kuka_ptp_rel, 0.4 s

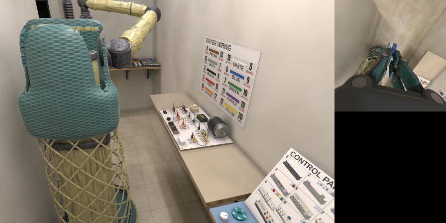R joints 113 30 92 111 113 95 68, 598 14 1367, 1 0 -100, 24 -97 0, 7. Torso joints 806. Base. Camera -1115 -266 1589, 88 -17 -45, -18 -98 3

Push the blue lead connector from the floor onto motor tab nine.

PTP_REL {A1 -0.19, A2 -0.06, A3 -0.11, A4 -0.36, A5 -0.11, A6 0.02, A7 -0.32}
GRIP(5.5)
SET_base({forward 21.8, left 0.0, turn_left 0.01})
